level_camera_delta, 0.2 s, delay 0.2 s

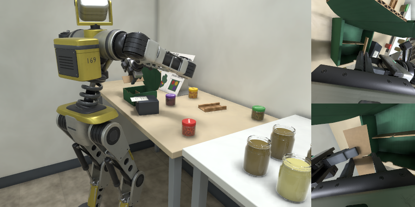R -152 311 1396, -34 71 62, 34 70 -62, 49. L -132 298 1421, 46 70 -54, 35 -70 -62, 2. Base. Camera 1250, 0 32 95, 100 0 0

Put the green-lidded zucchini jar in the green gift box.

R501497497500500500513 L500500500500500500498
